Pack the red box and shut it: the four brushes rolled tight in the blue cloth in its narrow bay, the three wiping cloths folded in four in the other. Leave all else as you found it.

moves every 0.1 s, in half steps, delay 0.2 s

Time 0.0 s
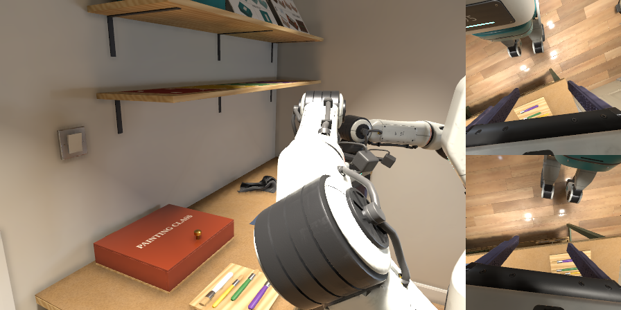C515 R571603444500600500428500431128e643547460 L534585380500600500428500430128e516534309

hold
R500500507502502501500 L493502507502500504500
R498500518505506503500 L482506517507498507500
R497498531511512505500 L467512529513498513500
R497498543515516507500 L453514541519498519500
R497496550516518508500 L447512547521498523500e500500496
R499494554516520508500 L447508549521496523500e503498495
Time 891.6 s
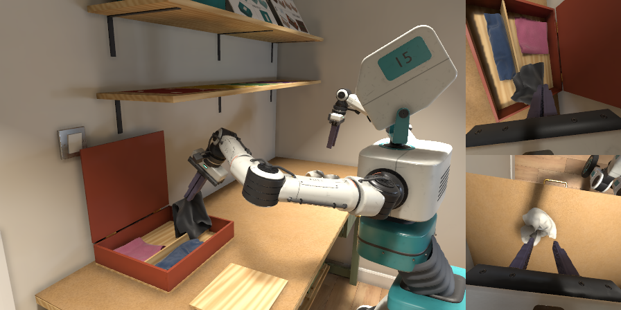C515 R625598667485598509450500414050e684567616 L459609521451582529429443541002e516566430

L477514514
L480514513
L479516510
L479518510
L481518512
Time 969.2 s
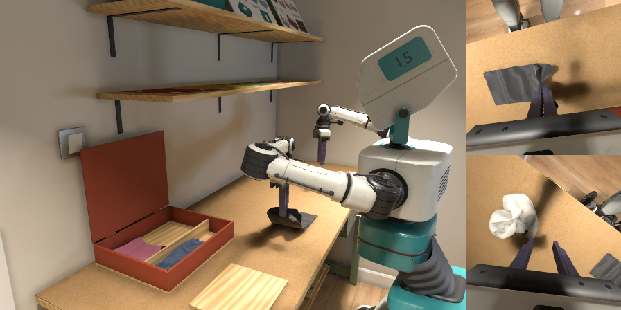C515 R609615650500600500491500400049e674568618 L546632536503600504445505417003e516561463

L508458514499500502500
L506460516499502502500
L505458515499504502500
L504458512500506504500
L503458514501508506500
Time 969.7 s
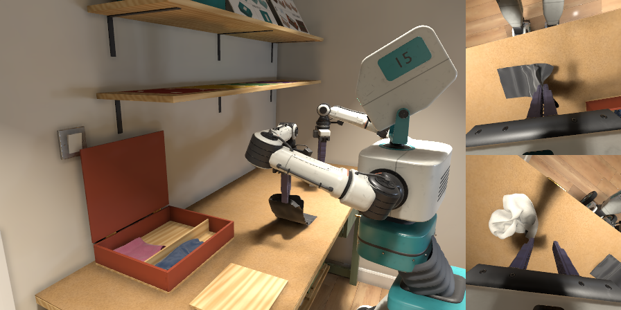C515 R609616650500600500491500400049e674568618 L548620541502600503444503417003e520554468

L503458514500508504500
L503456514500508504500
L503458514501508506500
L501458513501506506500
L501456513501508506500
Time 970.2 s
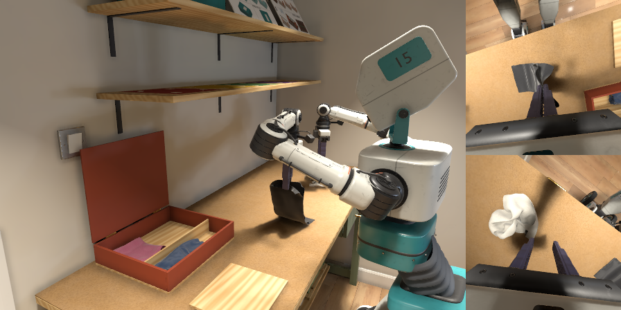C515 R609616650500600500491500400049e674568618 L549608545497600503438501421003e523549472

L503458514500508504500e519474512
L502458511498508506500
L493462503496512507500
L484466495494518506500
L477468488491520506500
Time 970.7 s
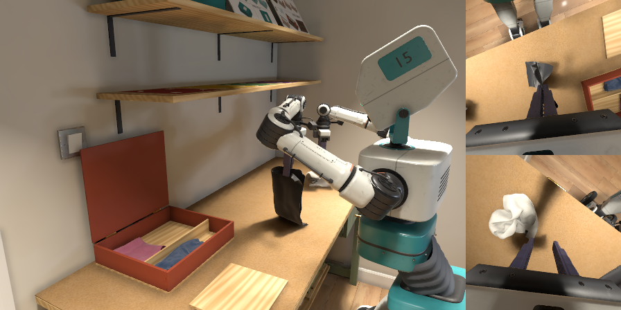C515 R609616650500600500491500400049e674568618 L549597548492600503433497426003e528542476

L475470484490522508500
L476470482490522508500e513478494
L477470483490522508500e520468491
L477470483490522508500e521466492
L475470484489522507500e521468492
